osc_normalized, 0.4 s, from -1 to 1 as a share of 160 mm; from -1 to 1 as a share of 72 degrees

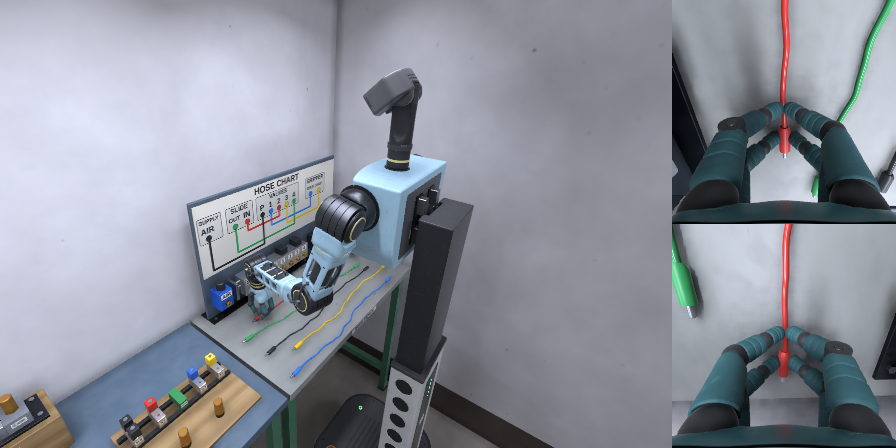R 426 -399 15, 0 4 -100, 100 -4 0, 0, tips 18 -6 132, 19 9 132, -19 12 130, -19 -11 130. L 447 165 15, 0 -5 -100, -100 3 0, 0, tips 19 7 132, 19 -8 132, -19 -11 131, -19 12 131. Base. Camera -306 810 892, 50 -74 -45, -82 -58 4

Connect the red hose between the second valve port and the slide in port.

[-0.022, 0.127, 0.180, -0.031, -0.061, 0.058, 1.00, 0.000, 0.000, 0.000, 0.000, 0.000, 0.000, 0.000, 0.000, 0.000, 0.000, 0.000, 0.000, -0.055, -0.051, 0.150, -0.004, -0.089, -0.077, 1.00, 0.000, 0.000, 0.000, 0.000, 0.000, 0.000, 0.000, 0.000, 0.000, 0.000, 0.000, 0.000, 0.000, 0.000, 0.000]
